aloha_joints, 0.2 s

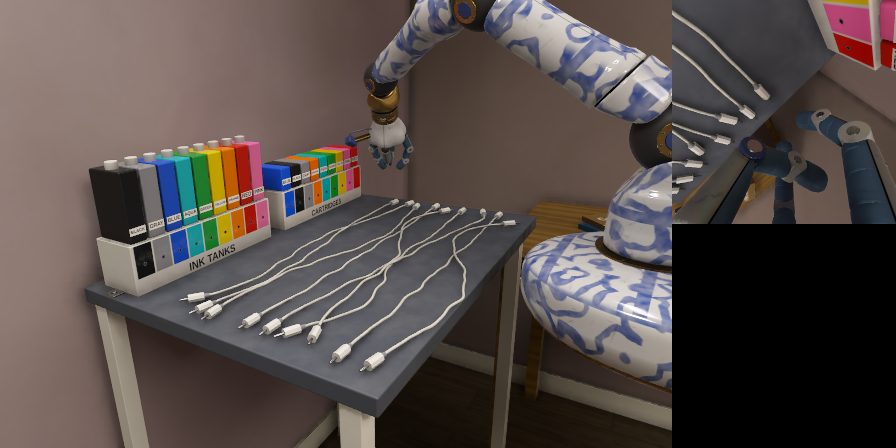R joints -4 50 -32 75 0 42 55, 649 -255 101, 17 -46 -87, 31 -81 49, 34, tips 0 29 102, 20 11 147, -20 12 147. Torso joints 536. Base. Camera 36 803 352, 57 -76 -31, -81 -59 -4
[-0.070, 0.870, -0.553, 1.306, -0.003, 0.739, 0.964, 0.24, 0.000, 0.029, 0.102, 0.020, 0.011, 0.147, -0.020, 0.012, 0.147, 0.536, 0.000, 0.000, 0.000]

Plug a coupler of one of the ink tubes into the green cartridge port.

[-0.120, 0.949, -0.629, 1.226, 0.010, 0.830, 1.148, 0.23, 0.000, 0.029, 0.102, 0.020, 0.011, 0.147, -0.020, 0.012, 0.147, 0.536, 0.000, 0.000, 0.000]
